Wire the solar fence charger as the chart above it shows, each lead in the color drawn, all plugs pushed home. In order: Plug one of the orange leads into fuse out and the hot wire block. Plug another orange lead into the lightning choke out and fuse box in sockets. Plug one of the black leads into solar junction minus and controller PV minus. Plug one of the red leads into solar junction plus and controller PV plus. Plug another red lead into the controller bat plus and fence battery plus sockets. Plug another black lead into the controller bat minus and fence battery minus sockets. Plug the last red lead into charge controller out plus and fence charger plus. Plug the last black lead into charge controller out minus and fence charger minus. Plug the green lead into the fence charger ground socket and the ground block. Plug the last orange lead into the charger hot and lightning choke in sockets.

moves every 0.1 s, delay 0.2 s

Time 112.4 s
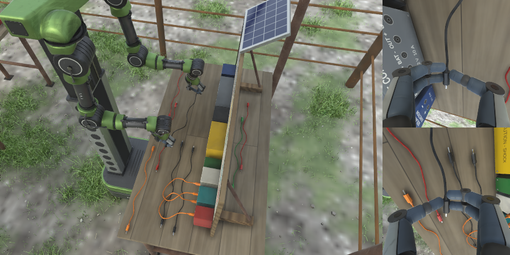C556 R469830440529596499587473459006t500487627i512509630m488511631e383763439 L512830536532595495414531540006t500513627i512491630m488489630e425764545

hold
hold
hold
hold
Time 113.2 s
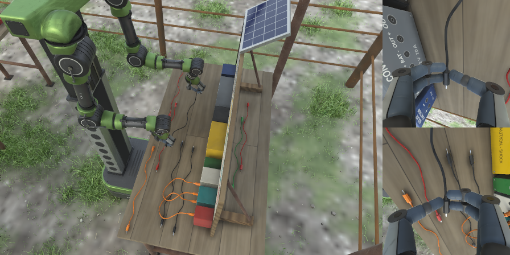C556 R470829441530595500587472459006t500487627i512509630m488511631e382763440 L512829537532595495414531540006t500513627i512491630m488489630e425764546

B503536516
B503546520
B504553523
B504558526
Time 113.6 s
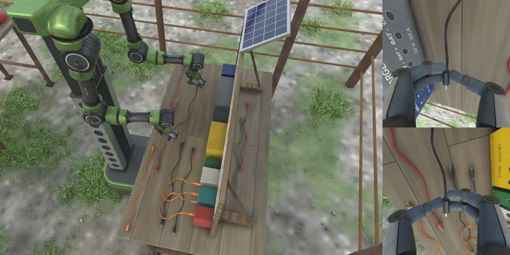C556 R475829457530595501589472463006t500487627i512509630m488511631e388763453 L514829555532595497412531536006t500513627i512491630m488489630e426764561

B504560527
B503560526
B503556524
B503549522
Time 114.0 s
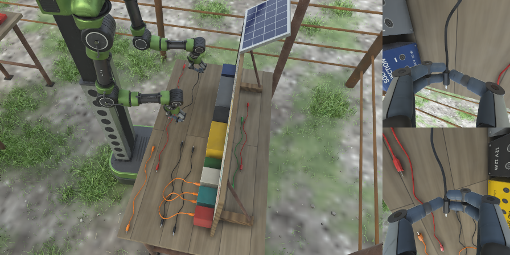C556 R485829494530595503592472471006t500487627i512509630m488511631e398763478 L515829594532595499409531528006t500513627i512491630m488489630e427764589

B503541519
B503531514
B502519508
B500508506
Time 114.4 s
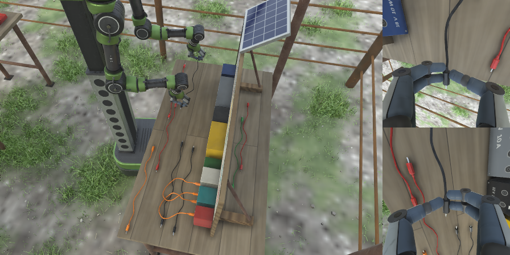C556 R490829515530595504593472476006t500487627i512509630m488511631e403763496 L514829617533595500408532523006t500513627i512491630m488489630e426764608

B497509514
B493518529
B490525540
B490525540
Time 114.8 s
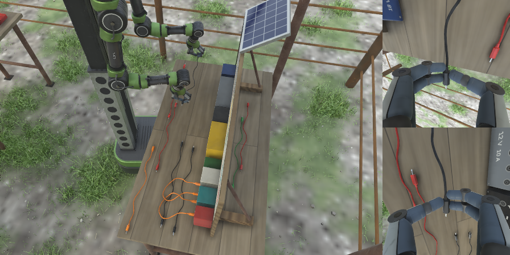C556 R490830523529595508594473481006t500487627i512509630m488511631e405763502 L509829627532595504407531518006t500513627i512491630m488489630e423764615

B494518527
hold
hold
hold
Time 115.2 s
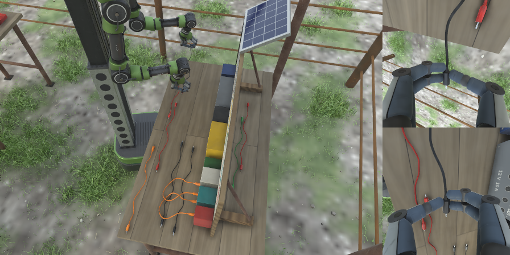C556 R489829540529595507595472488006t500487627i512509630m488511631e407763510 L501830644533594504406532511006t500513627i512491630m488489630e415764624

hold
hold
hold
hold
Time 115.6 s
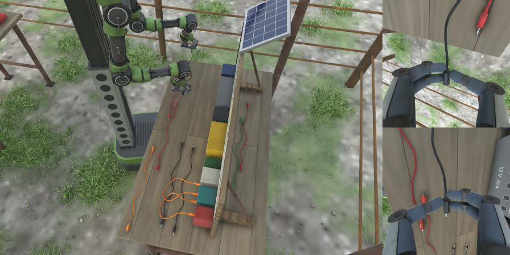C556 R490830536529595509595472487006t500487627i512509630m488511631e407763510 L502829640532595506406531512006t500513627i512491630m488489630e415764624

hold
hold
hold
hold
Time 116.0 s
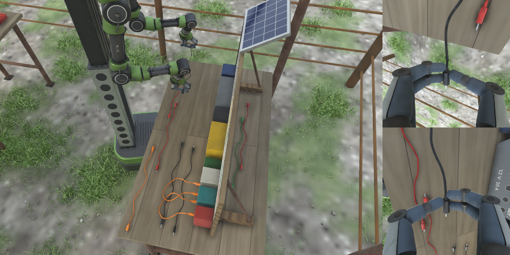C556 R490829538529595508595472487006t500487627i512509630m488511631e407763510 L502829642532595505406531512006t500513627i512491630m488489630e415764624

hold
hold
R505499503499492499500 L500500500500507501500
R513500504497485498500 L503500498501513502500
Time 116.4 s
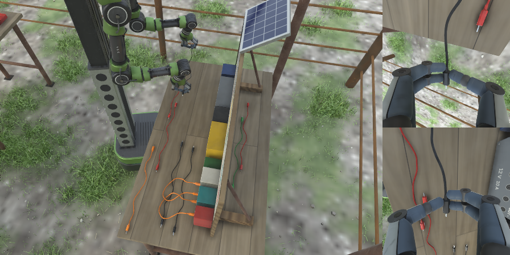C556 R490829537529595509595472487006t500487627i512509630m488511631e407763510 L502829641532595505406531512006t500513627i512491630m488489630e415764624

R519500505496479498500 L505499495502518503500
R521500504496477498500 L505499494502519503500
R520500504496477498500 L505499494502520503500
R519500505496477497500 L504499495502520503500
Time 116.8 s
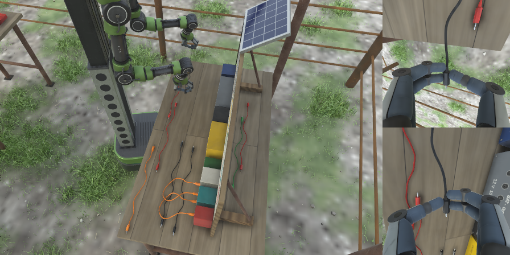C556 R496830539529595512595470513006t500487627i512509630m488511631e413763511 L504829640529596500409528532006t500513627i512491630m488489630e417763624

R518500505496477497500 L504499495502520503500
R518500505496477497500 L504499495501519502500
R519500505497478497500 L504500495501519502500
R519500505497478498500 L504500495502519503500
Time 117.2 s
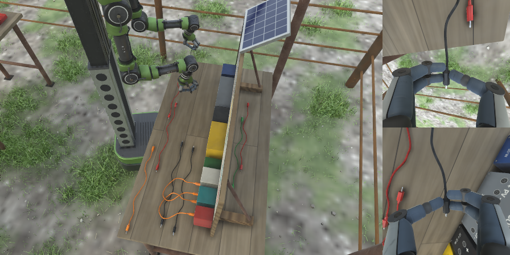C556 R503830541528595516586468540006t500487627i512509630m488511631e420764513 L505829638525597495419524553006t500513627i512491630m488489630e419763624

R520500505496478499500 L505499495502520503500
R520500505495477500500 L505499495502520503500
R519500505495477501500 L504499494502520503500
R519500505495478502500 L504500494502519502500
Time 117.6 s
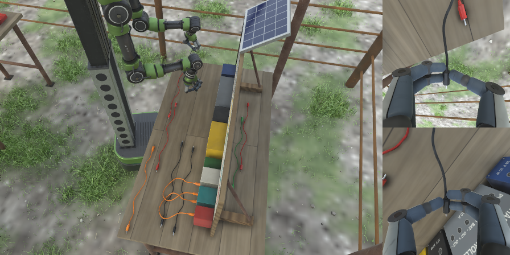C556 R509830543525595518574469560006t500487627i512509630m488511631e427764515 L507829636521597492431520570006t500513627i512491630m488489630e421763624

R519499505495478503500 L504499495502519502500
R519500505494478504500 L505499495501519503500
R519500505494478504500 L505499495501520503500
R519500505494478504500 L505500494502520503500
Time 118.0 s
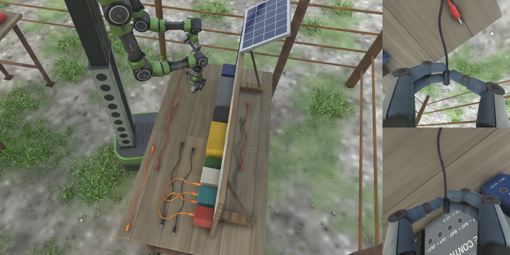C556 R517830545515597518553477582006t500487627i512509630m488511631e436762519 L509829634514598489451516586006t500513627i512491630m488489630e423763623

R520499505494478504500 L504500494502520502500
R520500505494478504500 L504499495502519502500
R520501505495478503500 L504499495502519503500
R520505505495479503500 L504499495502519503500
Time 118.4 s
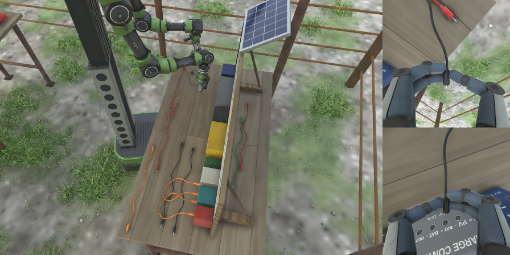C556 R524831547506599514530485594006t500487627i512509630m488511631e445760523 L511829633508599489473513595006t500513627i512491630m488489630e425762623

R519512503496485502500 L504500494501520503500
R516518500497491501500 L505499494501519502500
R511519498 L504499495501516502500
R507516498 L503499496501513501500
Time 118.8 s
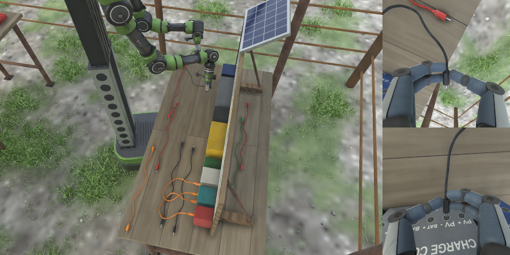C556 R530835548501599510514490599006t500487627i512509630m488511631e454757527 L512830631502599489493511599006t500513627i512491630m488489630e426762622

R504510499 L501499497501508501500
R501505499
L499499499500502500500
hold
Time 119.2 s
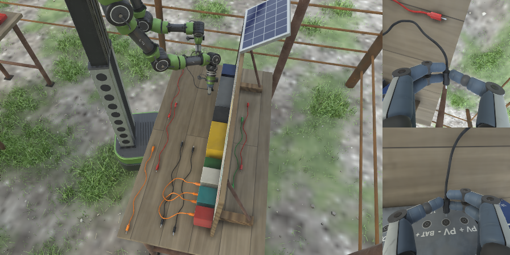C556 R532839547501600510513490599006t500487627i512509630m488511631e457755528 L513829630500599490504510599006t500513627i512491630m488489630e427762622

hold
hold
hold
R504499498501500500500
R508499496
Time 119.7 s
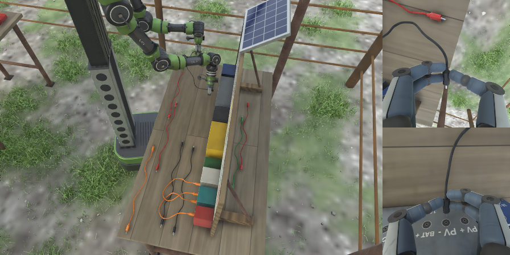C556 R532839547502600510513490599006t500487627i512509630m488511631e457755528 L513830630500599490505510599006t500513627i512491630m488489630e426762622

R510499496
R508500497
R507500498
R506499498
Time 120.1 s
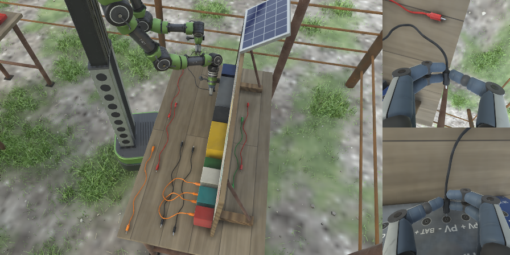C556 R535839547501599510513489599006t500487627i512509630m488511631e460754529 L513830630500599490505510599006t500513627i512491630m488489630e426762622

R506499498
R505499498
hold
hold
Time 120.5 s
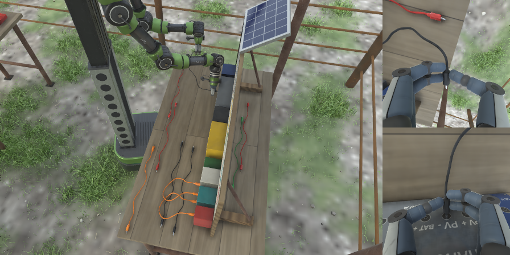C556 R538839546501599510513490599006t500487627i512509630m488511631e463752529 L513829630500599490505510599006t500513627i512491630m488489630e426762622

hold
hold
hold
hold
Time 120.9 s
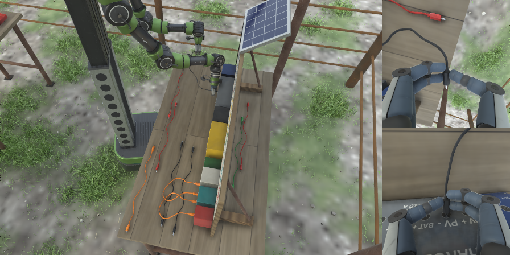C556 R538839546501599510513490599006t500487627i512509630m488511631e463752529 L513830630500599490505510599006t500513627i512491630m488489630e427762622

R504499499t500510495i500491495m500490495
R507499498t500510494m500490494
R511498497t500510494
R512498497t500510494i500490495m500489494
R513498497
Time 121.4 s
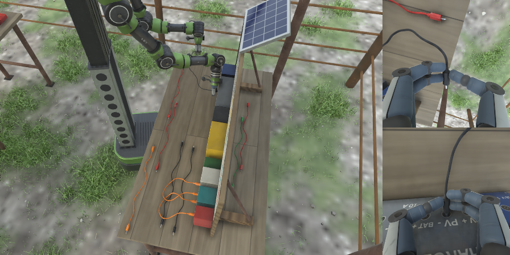C556 R539840546501599510513490599005t500488627i512509630m488511631e465751530 L513829630500599490505510599006t500513627i512491630m488489630e426762622

R512499497
hold
hold
hold
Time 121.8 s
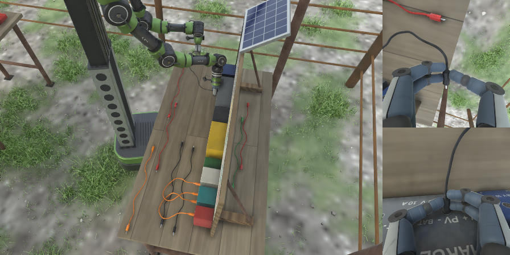C556 R540840545501599510513490599005t500488627i512509630m488511631e468750530 L513829630500599490505510599006t500513627i512491630m488489630e427762622

hold
R510498498
hold
hold
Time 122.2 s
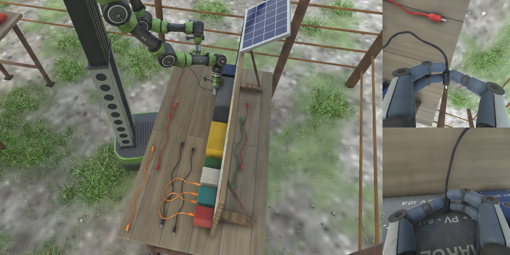C556 R540840545501599510513490599005t500488626i512509630m488511631e468750530 L513829630500599490505510599006t500513627i512491630m488489630e427762622

R504498499t500508496i500492495m500491495
R499499500500500500500t500501499i500499498m500498498
R498499500t500494502i500508500m500506499
Rt500491503i500510501m500508500
Rt500491503i500511501m500509500
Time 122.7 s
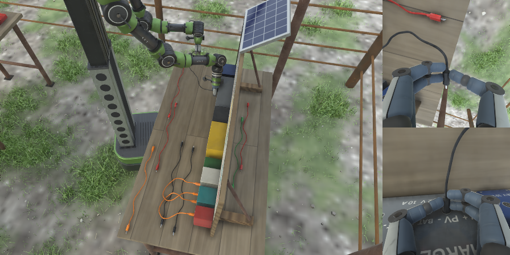C556 R540839545501600510513490599009t500486627i512511630m488513630e466750530 L513830630500599490505510599006t500513627i512491630m488489630e427762622

R496497500i500506501m500505501
R491485499t500498500i500502500m500502500
R486474497501502500500
R481472493502509498500t500501500 L498499499
